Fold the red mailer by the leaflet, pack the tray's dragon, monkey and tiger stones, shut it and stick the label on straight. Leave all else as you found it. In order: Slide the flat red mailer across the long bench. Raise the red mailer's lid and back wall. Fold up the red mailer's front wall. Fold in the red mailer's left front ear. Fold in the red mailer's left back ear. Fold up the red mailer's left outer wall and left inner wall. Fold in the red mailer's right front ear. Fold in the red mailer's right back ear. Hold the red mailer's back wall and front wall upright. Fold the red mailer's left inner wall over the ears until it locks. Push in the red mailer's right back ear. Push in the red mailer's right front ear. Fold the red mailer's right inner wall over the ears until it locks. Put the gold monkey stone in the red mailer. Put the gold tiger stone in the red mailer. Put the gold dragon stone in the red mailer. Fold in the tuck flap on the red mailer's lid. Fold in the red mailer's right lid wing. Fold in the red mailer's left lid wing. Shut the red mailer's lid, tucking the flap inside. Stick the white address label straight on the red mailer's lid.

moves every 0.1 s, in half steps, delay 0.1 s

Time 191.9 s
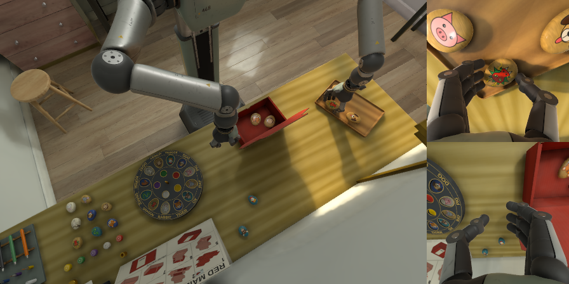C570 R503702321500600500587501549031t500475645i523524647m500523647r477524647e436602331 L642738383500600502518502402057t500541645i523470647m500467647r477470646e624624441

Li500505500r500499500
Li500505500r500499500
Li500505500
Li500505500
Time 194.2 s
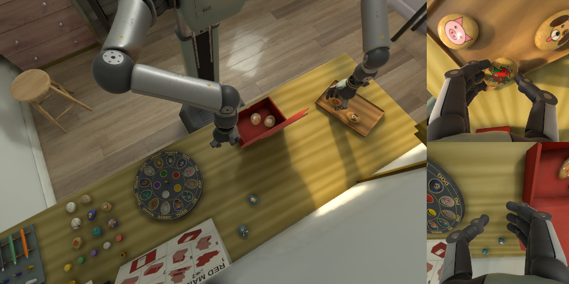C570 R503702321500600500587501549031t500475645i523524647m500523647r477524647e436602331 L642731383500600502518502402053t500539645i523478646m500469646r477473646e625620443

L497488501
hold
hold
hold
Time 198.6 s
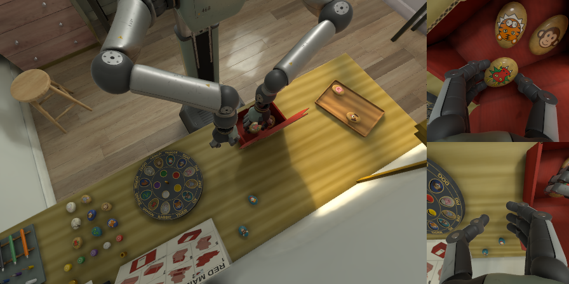C570 R503702321500600500587500549031t500475645i523524647m500523647r477524647e436602331 L541730347496599484600503494053t500539645i523478646m500469646r477473646e594633405

L501534503500500500500
L501520503t500490499i500505499m500505499r500505499
L501508503t500497500i500502500m500502500r500502500
Lt500501500i500499500m500499500r500499500
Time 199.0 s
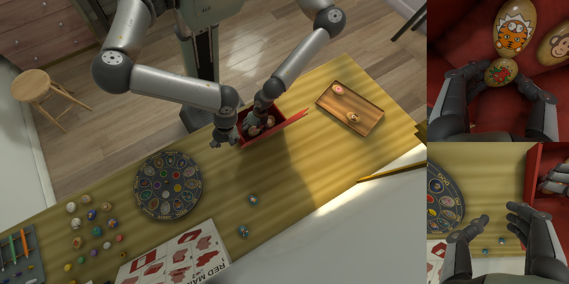C570 R503702321500600500587500549031t500475645i523524647m500523647r477524647e436602331 L541738347496599484600503494053t500539645i523478647m500468646r477473646e593638405

hold
Lt500501500i500499500m500499500r500499500
Li500499500m500499500r500498500
Lt500503500i500497500m500496500r500496500
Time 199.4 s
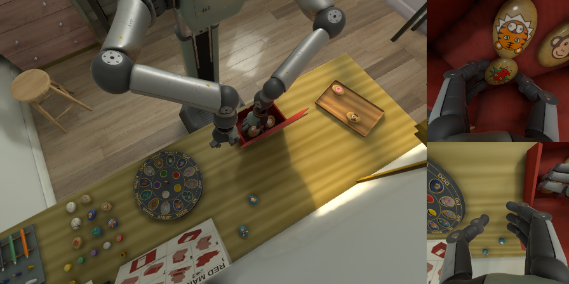C570 R503702321500600500587500549031t500475645i523524647m500523647r477524647e436602331 L541739347496599484600503494056t500541645i523477647m500467646r477472646e593638405

Lt500503500i500496500
Li500496500
Lt500501500i500498500
Lt500499500
Lt500498500
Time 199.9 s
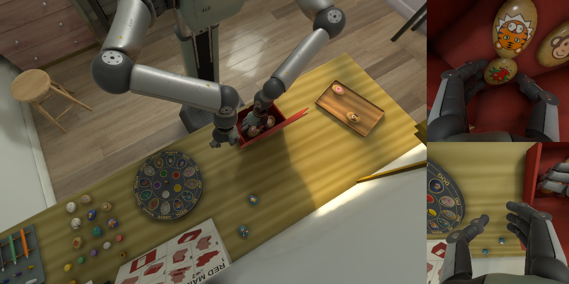C570 R503702321500600500587500549031t500475645i523524647m500523647r477524647e436602331 L541739347496599484600503494062t500543645i523473647m500464646r477468646e593638405

Lt500497500
Lt500497500
L499494502t500497500
L499476502e501480494
L501452503i500497500m500499500r500497500e507466495
L501430503i500494500r500495500
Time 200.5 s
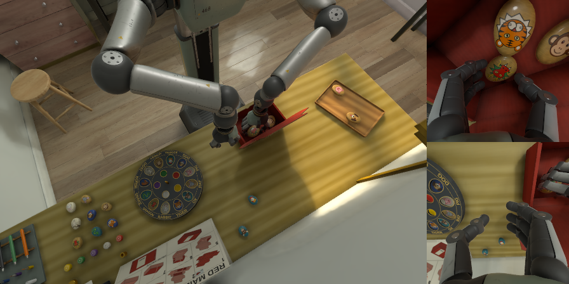C570 R503702321500600500587500549031t500475645i523524647m500523647r477524647e436602331 L541735347496599484600503494058t500540645i523473647m500464646r477468646e593636405

L501418503i500491500r500495500
L501426503i500492500
L501444503
L501470503
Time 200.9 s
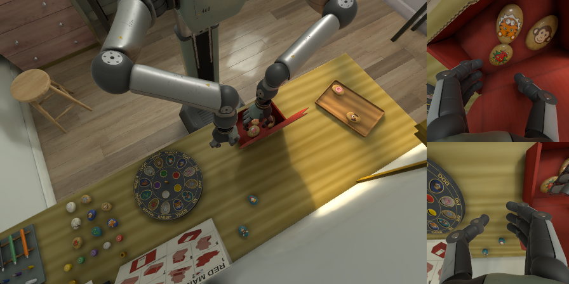C570 R503702321500600500587500549031t500475645i523524647m500523647r477524647e436603332 L541718347496599484600503494059t500540645i523464647m500463646r477463646e596626405

hold
hold
R503488502506514494500t500502500i500498500m500499500r500498500 L501498510500484504500t500498500i500502500m500502500r500502500
R509476500512528486500t500503499i500498499m500498499 L503498520502468508500t500495500i500505500m500505500r500505500
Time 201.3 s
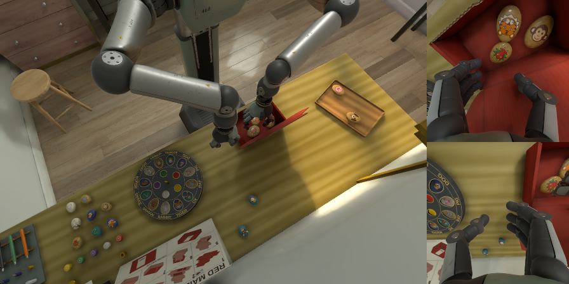C570 R503702321500600500588500548031t500475645i523523647m500523647r477524647e436603332 L541717347496599484600504495059t500540645i523463647m500463646r477463646e596626405

R513464498521540479500t500501500i500499500m500499500r500499500 L502496529504452514500t500491500i500509500m500508500r500508500
R516460495526548478500 L502494533503442515500t500489500i500511500m500511500r500511500e523502520
R523460492532554476500 L505496537505436516500t500488500i500512500m500512500r500512500e525490521
R525464491535554478500 L503494536506436517500t500494500i500501500m500503500r500503500
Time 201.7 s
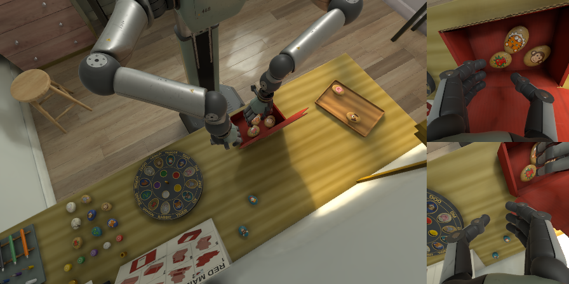C570 R506694320517597514597480516028t500476645i523522647m500522647r477522647e427605332 L541716353492598483593513533041t500531645i523472647m500472646r477472646e601627409

R527468488540552481500 L504496539508436518500t500494499i500503500m500502500r500502500
R531470485541550484500 L504496539508434518500t500499500i500502500m500501500r500501500
R535472483545550486500 L505496537510434519500t500496500i500505500m500505500r500505500
R534476485548548488500 L504496539510434519500t500498500i500501500m500501500r500501500
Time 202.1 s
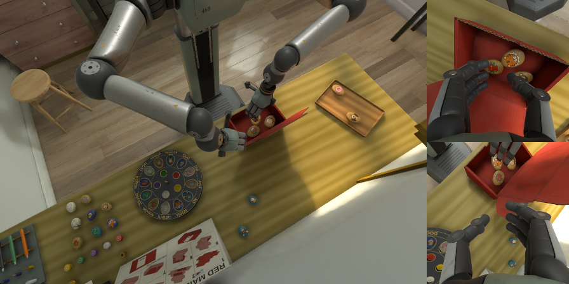C570 R514687316542585533589470464029t500476645i523522647m500522647r477522647e421612332 L542716362486598484559522578031t500525645i523477647m500477646r477477646e608631417

R534478485549544491500 L504496539511436517500t500493498i500504499m500503499r500503499
R535478483552542493500 L503496536511436517500t500499500i500502500m500501500r500501500e520510530
R536480485554538493500 L503498536514436517500t500498500e520510530
R537482486556536494500 L504498534515434518500t500493498i500504499m500504499r500504499
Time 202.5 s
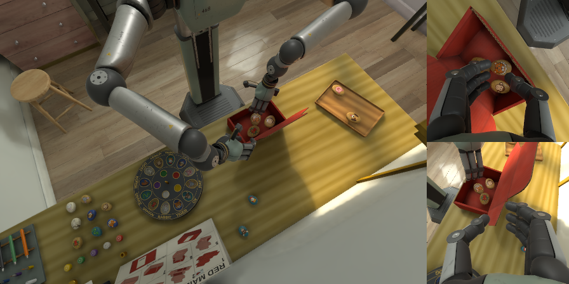C570 R521682313557569545572484433029t500476645i523522647m500522647r477522647e423618332 L542715369481597484518520596025t500522644i523480646m500479646r477479646e612634423

R538486489558534498500 L502502533515434518500t500500501i500501500m500501500r500501500
R535488494558530498500 L503506531515436518500t500496499i500503499m500503500r500502500
R532492500553524500500e535534499 L503508527514442517500t500503502i500498501m500499501r500499501
R527498506541516500500 L503512520513450514500t500502501
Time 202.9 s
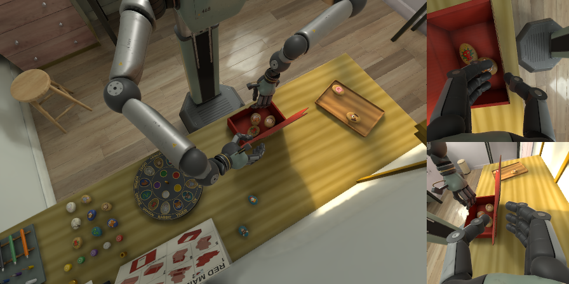C570 R529679310570545555554516417029t500476645i523522647m500522647r477522647e430627331 L543716375476596484469508595020t500519644i523482646m500481646r477480646e616638430

R521502512526510498500 L499528513509468509500
R521506516513506498500t500502500i500498500m500498500r500498500 L498544508504484505500t500499500i500502500m500501500r500501500
R525510521504502500500t500505500i500494500m500495500r500495500 L499552502501494503500t500495500i500506500m500505500r500505500
R529512525t500505500m500495500 L499552502
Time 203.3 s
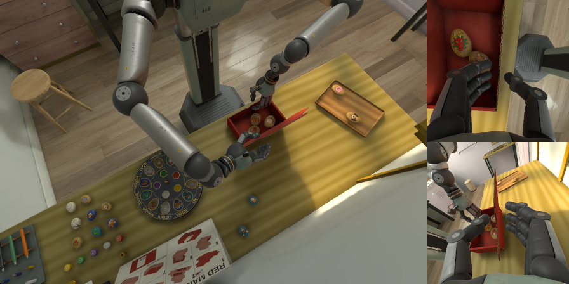C570 R534680312574535557548531418027t500477645i523521647m500521647r477521647e433633332 L543724377473595484449500586022t500520645i523481647m500481647r477480647e617644435

R530512528t500505500i500494500m500495500r500495500 L501540503t500495500i500506500m500505500r500505500e495514502
R528514527t500505500i500494500m500495500r500495500 L499524502t500495500i500506500m500505500r500505500e497506498
R519508520t500505500i500494500m500495500r500495500 L500508500t500495500i500506500m500505500r500505500
R508502511t500505500i500494500m500495500r500495500 Lt500495500i500506500m500505500r500505500
